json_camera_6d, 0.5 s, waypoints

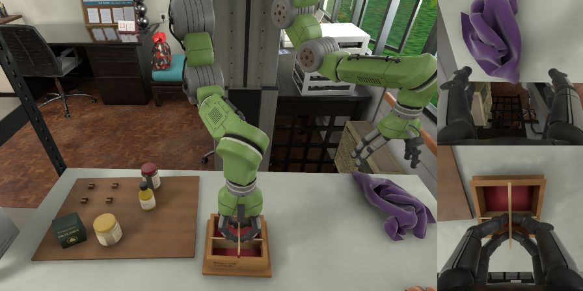R 47 200 640, 2 79 61, 100 1 -5, 0, tips 18 -7 146, 18 8 146, -18 7 146, -18 -7 146. L 467 39 773, 2 79 61, -100 -2 6, 126, tips 18 74 147, 18 -74 147, -18 -74 147, -18 74 147. Base. Camera 645, -2 -79 -61
{"right": {"position": [0.047, 0.200, 0.640], "rotation": [0.045, -0.613, 0.788, 0.999, 0.013, -0.047], "gripper": 0.000, "thumb": [0.018, -0.007, 0.146], "index": [0.018, 0.008, 0.146], "middle": [-0.018, 0.007, 0.146], "ring": [-0.018, -0.007, 0.146]}, "left": {"position": [0.467, 0.039, 0.773], "rotation": [-0.059, 0.614, -0.787, -0.998, -0.020, 0.060], "gripper": 0.126, "thumb": [0.018, 0.074, 0.147], "index": [0.018, -0.074, 0.147], "middle": [-0.018, -0.074, 0.147], "ring": [-0.018, 0.074, 0.147]}, "base": [0.000, 0.000, 0.000]}

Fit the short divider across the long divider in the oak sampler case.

{"right": {"position": [0.047, 0.210, 0.648], "rotation": [0.045, -0.614, 0.788, 0.999, 0.013, -0.048], "gripper": 0.000, "thumb": [0.019, 0.005, 0.140], "index": [0.017, -0.011, 0.136], "middle": [-0.019, -0.012, 0.136], "ring": [-0.019, 0.012, 0.136]}, "left": {"position": [0.467, 0.039, 0.773], "rotation": [-0.059, 0.614, -0.787, -0.998, -0.020, 0.060], "gripper": 0.126, "thumb": [0.018, 0.074, 0.147], "index": [0.018, -0.074, 0.147], "middle": [-0.018, -0.074, 0.147], "ring": [-0.018, 0.074, 0.147]}, "base": [0.000, 0.000, 0.000]}
